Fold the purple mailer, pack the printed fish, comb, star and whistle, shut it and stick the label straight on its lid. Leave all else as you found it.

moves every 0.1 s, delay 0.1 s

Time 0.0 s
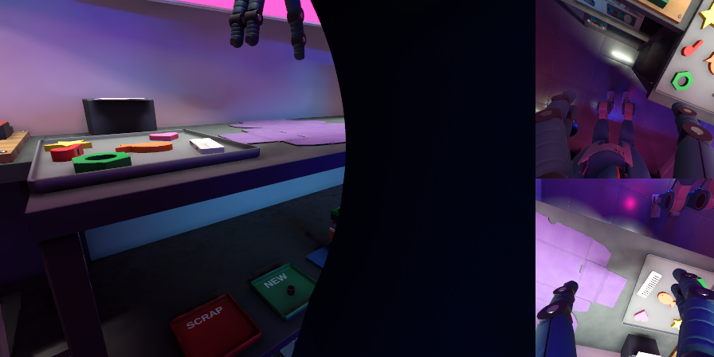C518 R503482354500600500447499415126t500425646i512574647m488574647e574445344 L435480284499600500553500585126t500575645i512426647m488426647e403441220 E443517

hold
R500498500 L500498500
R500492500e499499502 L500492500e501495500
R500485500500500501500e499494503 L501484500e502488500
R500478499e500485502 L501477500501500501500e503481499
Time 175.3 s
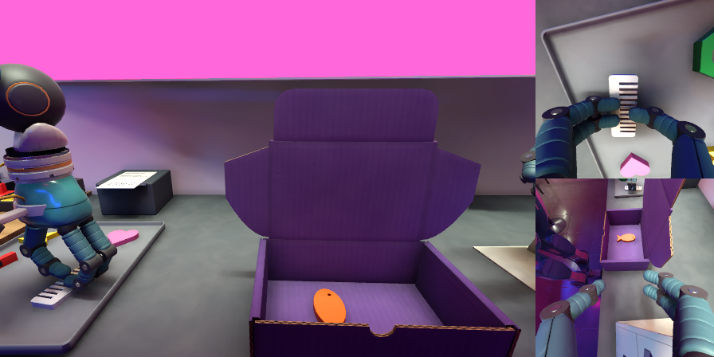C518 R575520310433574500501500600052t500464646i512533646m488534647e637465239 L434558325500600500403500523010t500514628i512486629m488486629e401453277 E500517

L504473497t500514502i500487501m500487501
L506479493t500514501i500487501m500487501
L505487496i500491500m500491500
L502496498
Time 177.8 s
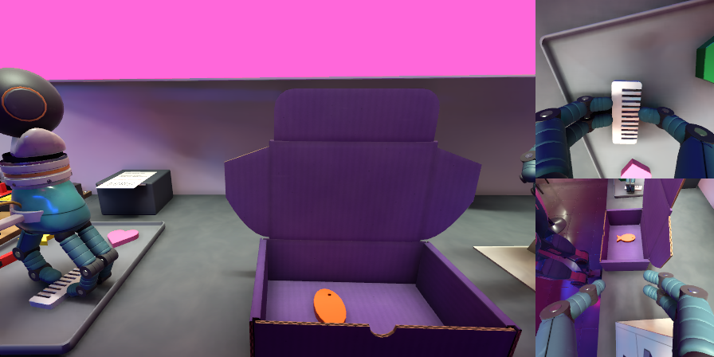C518 R575520309433574500501500600052t500464646i512533646m488534647e637465239 L434559323500600500403500522030t500525629i512478630m488478630e402452277 E500517

L500494500
L500489500
L500482500t500495498m500504499
L500483500t500494498i500504499
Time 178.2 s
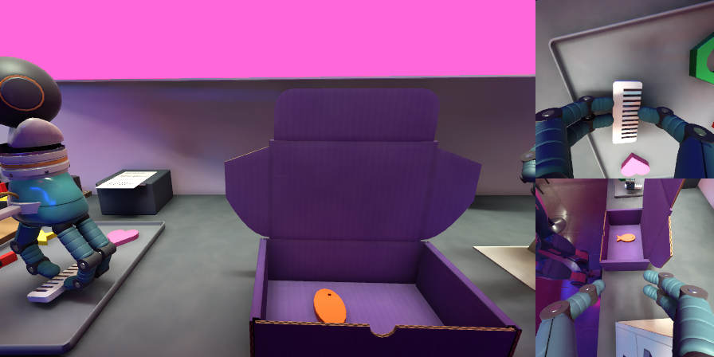C518 R575520309433574500501500600052t500464646i512533646m488534647e637465239 L434556323500600500403500522028t500525630i512479630m488479630e401451276 E500517

L500491500
hold
hold
hold
L501482500
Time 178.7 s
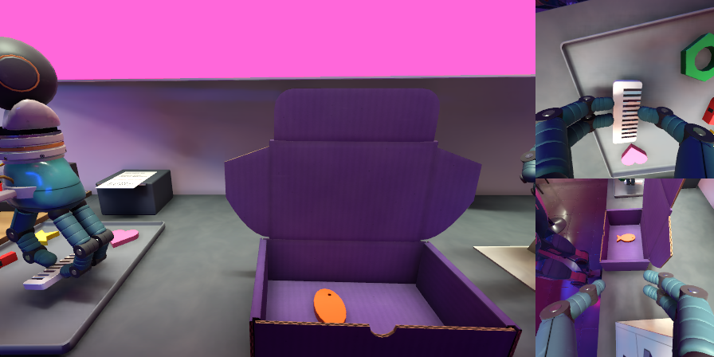C518 R575520309433574500501500600052t500464646i512533646m488534647e637465239 L434552323500600500403500522028t500524630i512479630m488479630e401448275 E500517

L504464500
L520463496500498500500
L539475490500497499500
L551487487500497499500e526485509
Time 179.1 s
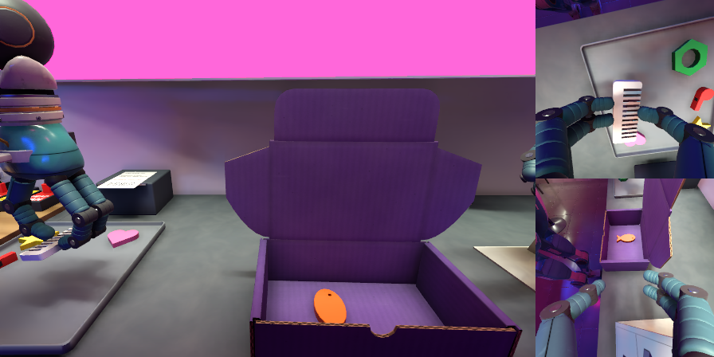C518 R575520310433574501501500600052t500464646i512533646m488534647e637465239 L438541322501600501402500521028t500524630i512479630m488479630e400442273 E500517

L556495487500497498500
L558500486500497498500
L558501485501497498500
L557500486501497498500
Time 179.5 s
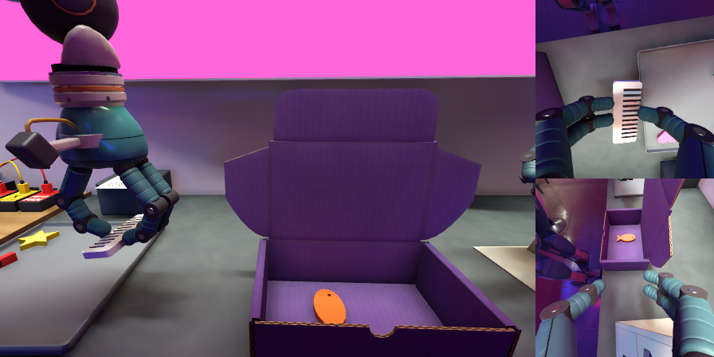C518 R575520309433574500501500600052t500464646i512533646m488534647e637465239 L462538317503600501401502517028t500524630i512479630m488479630e413437277 E500517

L558500486500497498500
L559500489500497498500
L559500493501497498500
L559500496501497498500
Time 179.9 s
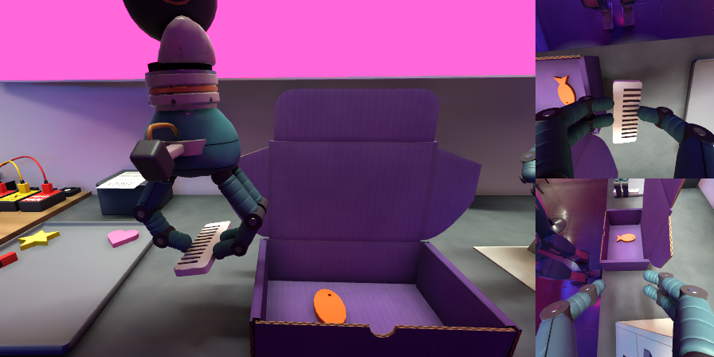C518 R575520309433575500501500600052t500464646i512533646m488534647e637465239 L487538312505600502401505512028t500524630i512479630m488479630e431437282 E500517

L559500498501497498500
L559500498501497498500
L557502498501497498500
L552513498501498498500
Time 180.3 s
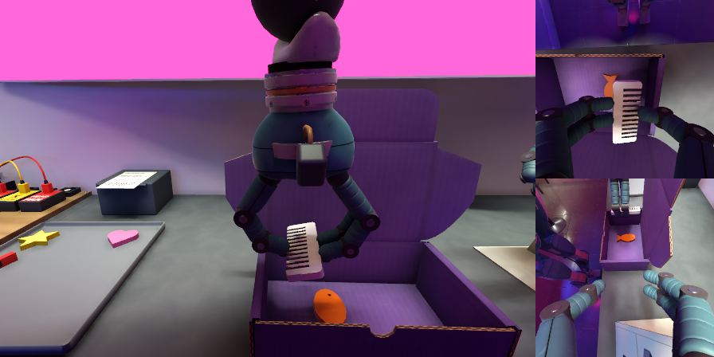C518 R575520309433575500501500600052t500464646i512533646m488534647e637465239 L513538311507600504401507508028t500524630i512479630m488479630e451440285 E500517

L542526499500498499500
L524537500500499499500
L507541500
L500535500
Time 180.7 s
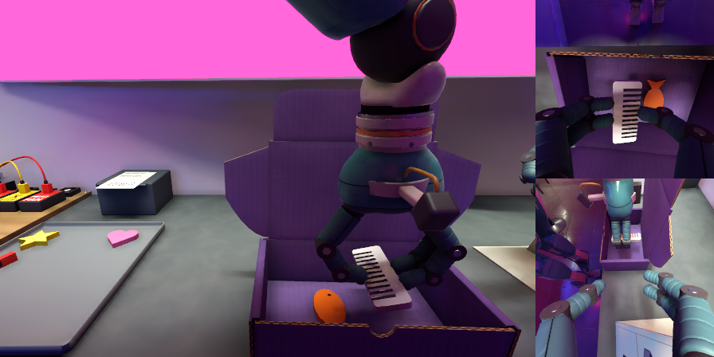C518 R575520309433575500501500600052t500464646i512533646m488534647e637465239 L531548310508600504400508505028t500524630i512479630m488479630e467451285 E500517

L499524500
L499512500
hold
Li500505499m500505499
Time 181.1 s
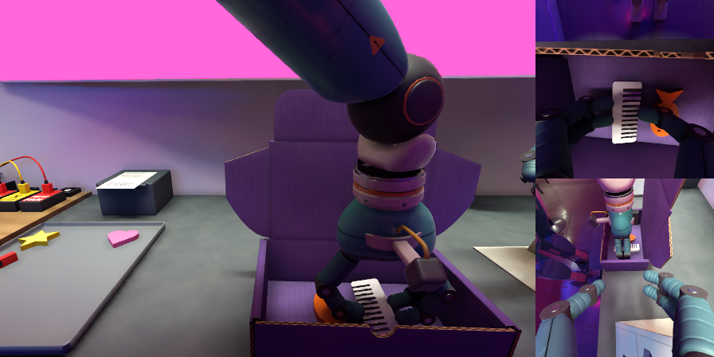C517 R575520310433574501501500600052t500464646i512533646m488534647e637465239 L532558311509600505400508505028t500524629i512479630m488479630e469458285 E500517

L499505499
L499505499500500499500t500496499i500504499m500504499
L499504499t500499499i500502499m500502499
L499503499t500501500i500499500m500499500
